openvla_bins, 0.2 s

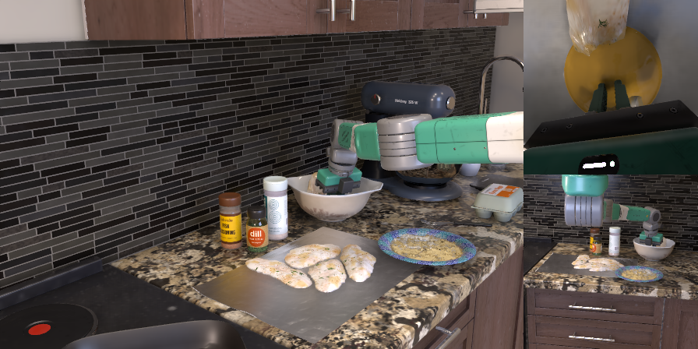R 191 95 1467, -10 87 48, 90 -13 43, 14. Base. Camera 502, -2 -96 -26

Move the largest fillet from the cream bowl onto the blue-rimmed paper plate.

128 125 127 128 128 128 22 128 128 128
